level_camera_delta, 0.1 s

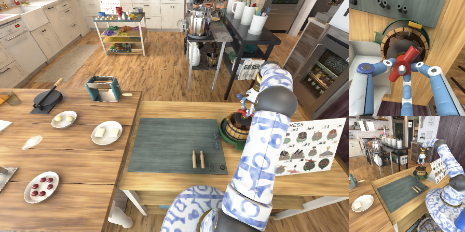R 407 586 578, -1 100 0, 34 1 94, 22, tips 0 -33 145, 10 8 144, -9 6 144. Base. Camera 795, 0 74 68, 100 0 0

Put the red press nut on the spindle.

R502500498500512500485t500534483i486474483m510478487 B500500500
